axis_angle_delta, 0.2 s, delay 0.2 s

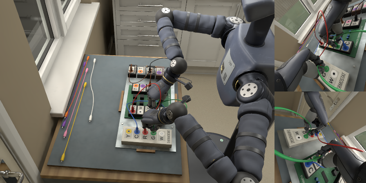R 411 103 79, 1 1 -100, 83 56 2, 0, tips 12 42 124, 25 56 127, 6 53 124, -10 41 61, -21 40 55. L 423 222 86, 0 0 -100, -82 58 0, 0, tips 15 -36 124, 24 -50 125, 6 -46 124, -10 -40 61, -21 -40 55. Base. Camera 445 889 977, 5 -70 -71, -100 -8 1

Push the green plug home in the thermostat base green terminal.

right position: -0.1 -0.2 -1.0; rotation: -0.77 0.63 0.04 0.8; thumb: 0.4 0.7 -0.2; index: -0.3 -0.8 -0.3; middle: 0.0 -0.2 -0.1; ring: 0.0 0.0 0.0; little: 0.0 0.0 -0.1
left position: 0.1 0.0 -0.6; rotation: -0.13 0.99 -0.02 0.1; gripper: 0.1; thumb: 0.1 -0.8 -0.2; index: -0.1 0.4 -0.1; middle: 0.0 0.3 -0.1; ring: 0.0 -0.1 -0.3; little: 0.0 0.0 -0.2
base: 0.0 0.0 0.0
